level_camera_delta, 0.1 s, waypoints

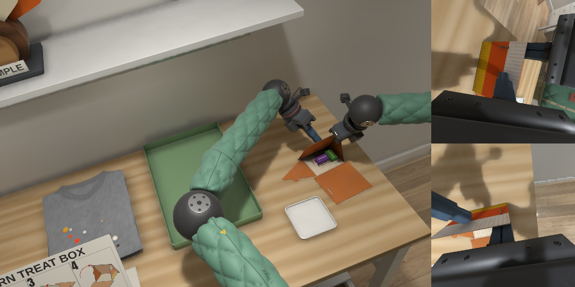R 296 968 853, -16 92 35, 90 0 43, 1. L 223 952 849, 60 74 -31, 35 -59 -73, 0. Base. Camera 1847, -8 74 67, 99 11 0

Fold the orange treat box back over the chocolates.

R500502500500499499499 L501501499501500501501 B500500500
